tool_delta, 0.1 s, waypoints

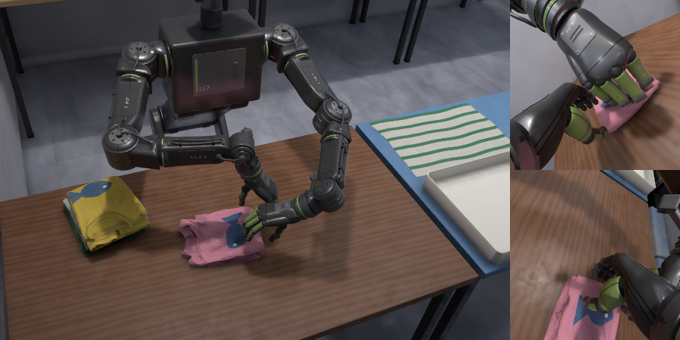R 58 1058 1004, -30 95 2, 95 30 -3, 49, tips 15 15 125, 21 79 125, 4 79 125, -13 79 121, -27 82 110. L 78 1059 901, -29 95 -10, 95 29 -8, 49, tips 15 -15 124, 21 -79 125, 4 -79 125, -13 -80 122, -27 -82 110. Base. Camera 1138, 4 68 74, 100 -6 0

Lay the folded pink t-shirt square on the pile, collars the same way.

R500501500500500500501t499501500i500499500m500499500r500499500l500500500 L501500499500500500499t500500500i500500500m500502500r500501500l500500500 B499499500
